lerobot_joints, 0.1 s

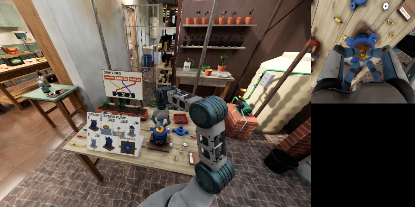R joints 68 -80 17 93 0 70 -130, 505 -74 221, 0 0 -100, -79 62 0, 36, tips 0 -27 157, 25 0 156, 0 28 157, -28 0 157. Torso joints 574. Base. Camera 23 134 783, 77 -27 -58, -33 -94 0
{"j1.pos": 68.4, "j2.pos": -80.3, "j3.pos": 16.8, "j4.pos": 93.2, "j5.pos": 0.4, "j6.pos": 69.8, "j7.pos": -130.4, "grip.pos": 22, "thumb_x.pos": 0.0, "thumb_y.pos": -27.4, "thumb_z.pos": 156.8, "index_x.pos": 24.9, "index_y.pos": 0.0, "index_z.pos": 156.3, "middle_x.pos": 0.0, "middle_y.pos": 27.6, "middle_z.pos": 157.0, "ring_x.pos": -28.0, "ring_y.pos": 0.0, "ring_z.pos": 156.8, "t1.pos": 574.3, "forward.pos": 0.0, "left.pos": 0.0, "turn_left.pos": 0.0}

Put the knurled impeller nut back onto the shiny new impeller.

{"j1.pos": 69.8, "j2.pos": -79.4, "j3.pos": 14.2, "j4.pos": 93.6, "j5.pos": 0.4, "j6.pos": 72.0, "j7.pos": -131.3, "grip.pos": 23, "thumb_x.pos": 0.0, "thumb_y.pos": -28.0, "thumb_z.pos": 157.7, "index_x.pos": 27.3, "index_y.pos": 0.0, "index_z.pos": 157.6, "middle_x.pos": 0.0, "middle_y.pos": 28.4, "middle_z.pos": 157.6, "ring_x.pos": -28.2, "ring_y.pos": 0.0, "ring_z.pos": 157.7, "t1.pos": 574.2, "forward.pos": 0.1, "left.pos": 0.0, "turn_left.pos": 0.0}
